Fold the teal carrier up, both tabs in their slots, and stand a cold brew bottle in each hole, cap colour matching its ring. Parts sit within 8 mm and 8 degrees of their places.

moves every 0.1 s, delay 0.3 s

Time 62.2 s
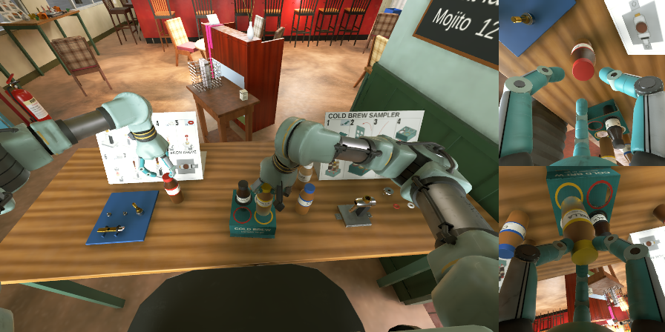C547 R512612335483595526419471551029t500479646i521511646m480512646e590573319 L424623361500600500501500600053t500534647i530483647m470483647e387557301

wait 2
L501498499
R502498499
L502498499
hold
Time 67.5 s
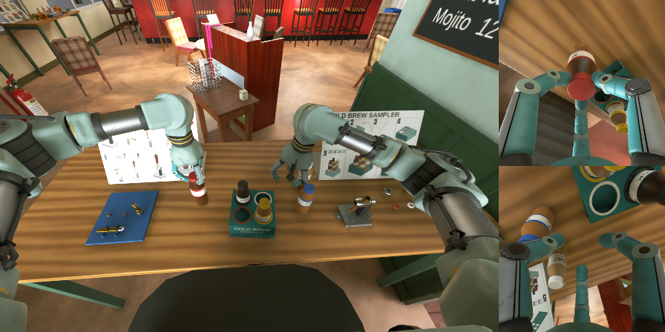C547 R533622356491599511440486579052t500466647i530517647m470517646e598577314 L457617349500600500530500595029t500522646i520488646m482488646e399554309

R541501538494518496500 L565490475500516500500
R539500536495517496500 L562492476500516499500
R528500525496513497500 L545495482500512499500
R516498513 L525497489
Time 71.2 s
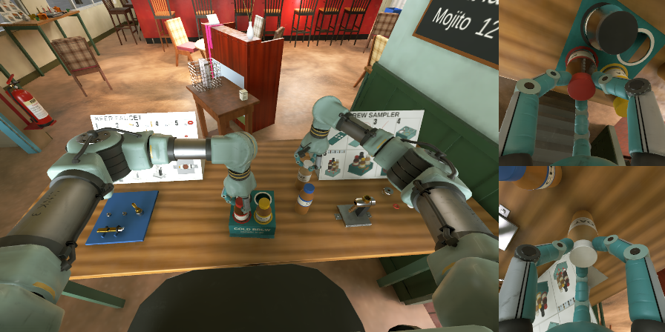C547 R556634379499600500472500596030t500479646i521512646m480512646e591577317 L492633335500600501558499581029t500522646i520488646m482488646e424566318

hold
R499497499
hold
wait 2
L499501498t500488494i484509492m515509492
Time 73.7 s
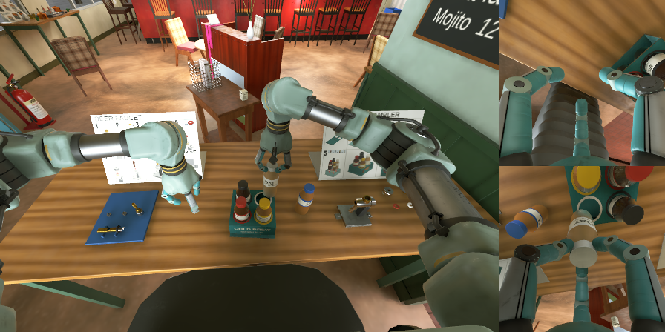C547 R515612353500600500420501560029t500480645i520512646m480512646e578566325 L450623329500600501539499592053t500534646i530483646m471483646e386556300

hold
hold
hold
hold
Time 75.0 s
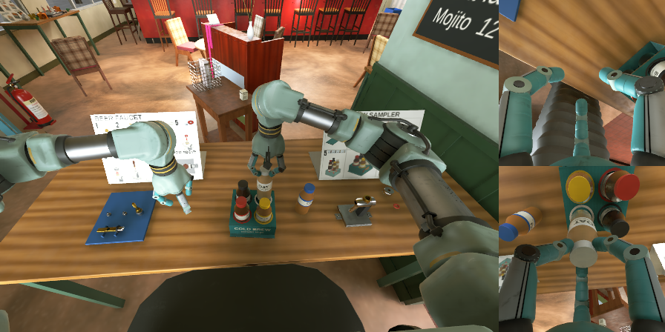C547 R512612352500600499418501558029t500480645i520512646m480512646e576566325 L448622329500600500538500592053t500534646i530483646m471483646e385556299

R503513499
R502513499
R501515499
R500523499
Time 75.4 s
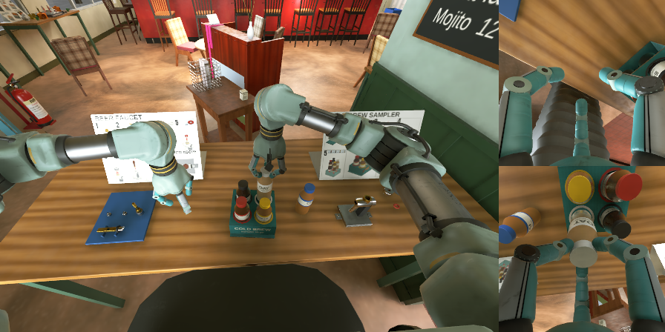C547 R513615352498600499418499558029t500480645i520512646m480512646e578570324 L448622329500600500538500592053t500534646i530483646m471483646e385556299

R500530498
R500533498501500500500e495531492
R501531498e495531491
R501524499
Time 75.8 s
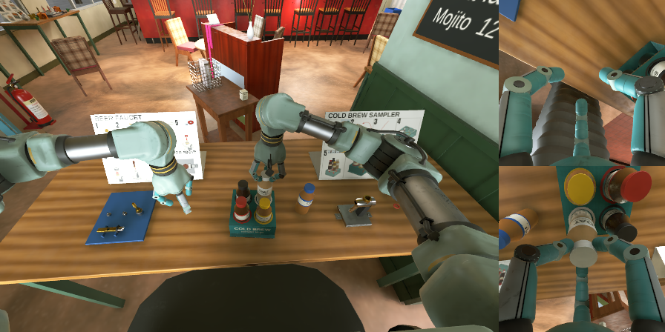C547 R513620352498600499418499558029t500480645i520512646m480512646e578573323 L448622329500600500538500592053t500534646i530483646m471483646e385556299

R501517499
R501510499
hold
hold
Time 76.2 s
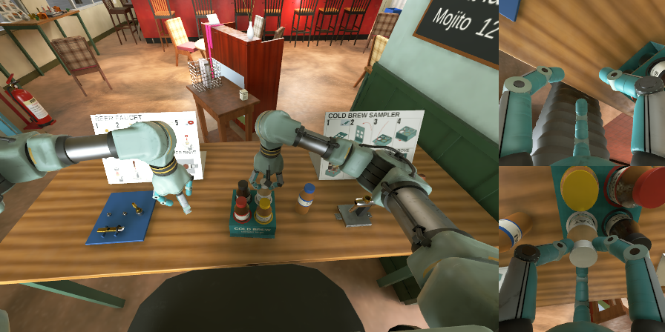C547 R513631352498600500418498558029t500480645i520512646m480512646e577582321 L448623329500600500538500592053t500534646i530483646m471483646e385556299

hold
Rt500516493i477488488m524488487
Rt500506498i492496497m509496497
Rt500499500i501500500m499500500
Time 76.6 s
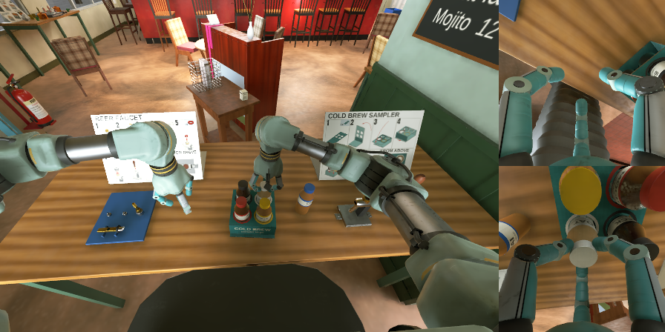C547 R513633352498600500418498558029t500480645i520512646m480512646e577585320 L448623329500600500538500592053t500534646i530483646m471483646e385556299

Rt500498500i502501500m498501500
Rt500497500i502501500m497501500
Rt500496500i503502500m497502500
Rt500493500i504503500m495503500
Rm497502500
R500499498i502501500
hold
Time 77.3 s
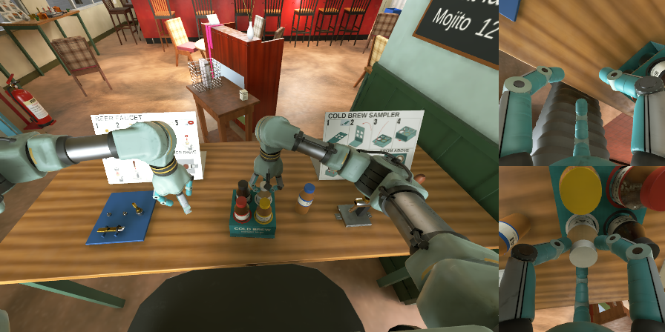C547 R513634352498600500418498558037t500476646i524513646m477514646e577585320 L448623329500600500538500592053t500534646i530483646m471483646e385556299

R501498498
R501492499
R501484499
R501474499
R502465499t500496500i503502500m496502500
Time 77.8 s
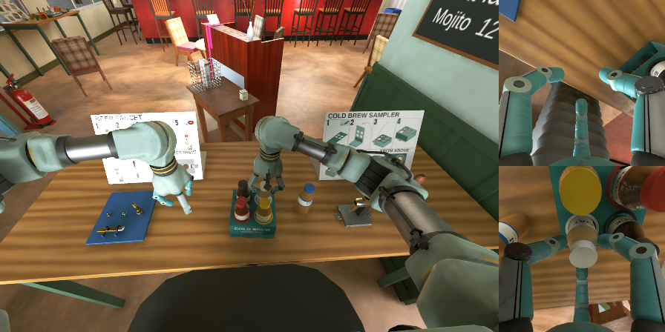C547 R513634352498600500418498558045t500470646i527515646m474515646e577585320 L448623329500600500538500592053t500534646i530483646m471483646e385556299

R508455499
R516448499
R530449500e523465501
R543456501
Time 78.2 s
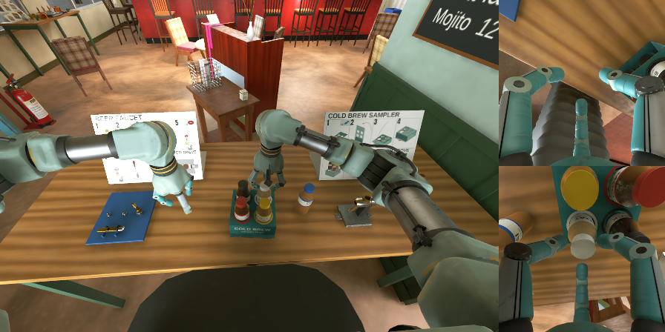C547 R513627352498600500418498558046t500469646i527515646m473516646e577580322 L448623329500600500538500592053t500534646i530483646m471483646e385556299

R553465501
R559473502
R563481502
R561487502
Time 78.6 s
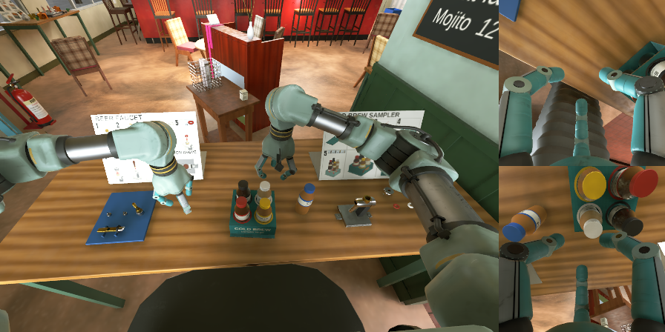C547 R523611352498600500418498558053t500466646i530517647m470517646e588566321 L448623329500600500538500592053t500534646i530483646m471483646e385556299

R545492501e528499484
Re514503491
R510498499
hold
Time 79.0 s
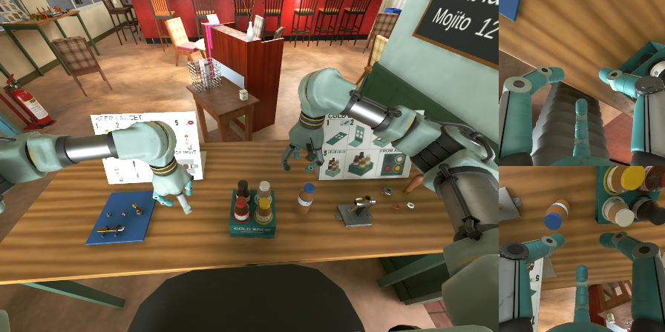C547 R539606354497600500418498558053t500466646i530517647m470517646e599563317 L448623329500600500538500592053t500534646i530483646m471483646e384556299

hold
hold
hold
hold
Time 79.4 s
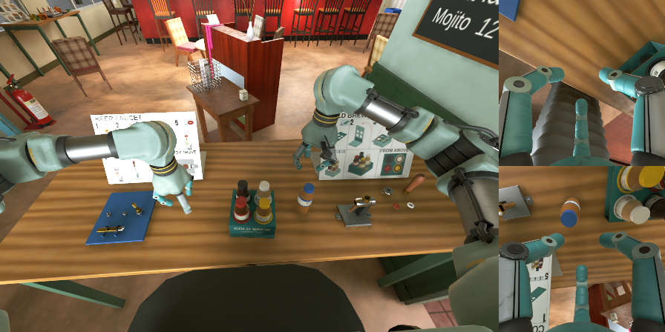C547 R546605354498600500418498558053t500466646i530517647m470517646e602563314 L448623329500600500538500592053t500534646i530483646m471483646e384556299

hold
hold
hold
hold
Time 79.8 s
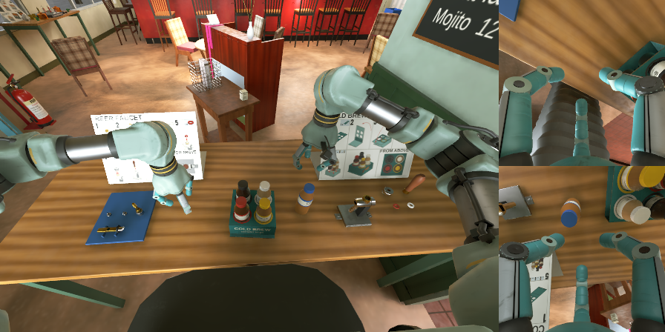C547 R546605354498600500418498558053t500466646i530517647m470517646e603563314 L448623329500600500538500592053t500534646i530483646m471483646e385556299

hold
hold
hold
hold
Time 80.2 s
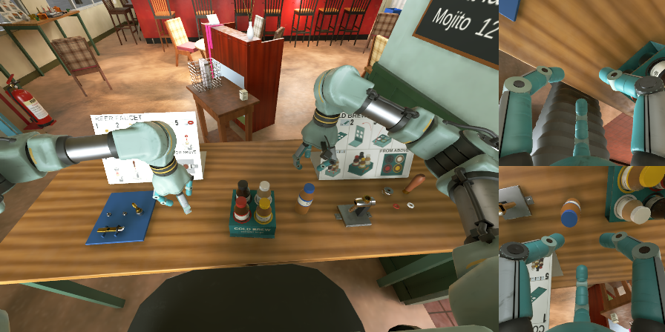C547 R546605354498600500418498558053t500466646i530517647m470517646e603563314 L448623329500600500538500592053t500534646i530483646m471483646e385556299

done
